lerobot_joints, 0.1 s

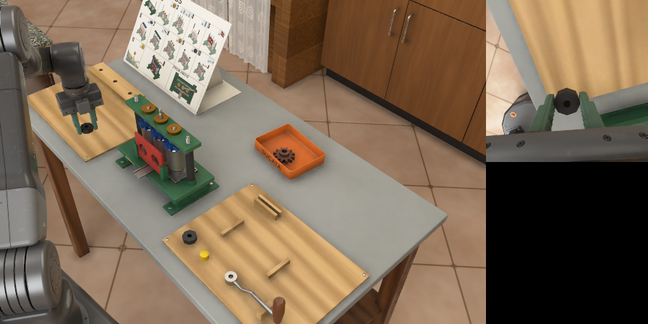R joints -52 55 65 0 59 -18, 485 446 72, 0 0 -100, 95 -33 0, 34. Torso joints 443. Base. Camera -76 -620 994, 55 48 -68, 66 -75 1
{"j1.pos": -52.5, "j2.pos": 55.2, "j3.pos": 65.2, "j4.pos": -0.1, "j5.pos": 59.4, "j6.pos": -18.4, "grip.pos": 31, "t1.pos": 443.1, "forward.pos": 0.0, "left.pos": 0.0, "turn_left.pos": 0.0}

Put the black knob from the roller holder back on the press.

{"j1.pos": -51.9, "j2.pos": 51.1, "j3.pos": 64.0, "j4.pos": -0.1, "j5.pos": 64.8, "j6.pos": -44.0, "grip.pos": 0, "t1.pos": 443.0, "forward.pos": -0.1, "left.pos": -0.1, "turn_left.pos": 0.0}
